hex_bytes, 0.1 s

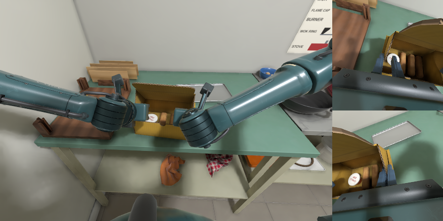R 89 334 367, 13 56 82, 99 2 -16, 3. L -97 333 386, 10 62 78, 99 -3 -11, 22. Base. Head -7 41. Camera 432, 0 66 76, 100 0 0

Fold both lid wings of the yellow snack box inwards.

7F58008067FF8107FEF4D7D680777E7F8725819CD9800800800800800
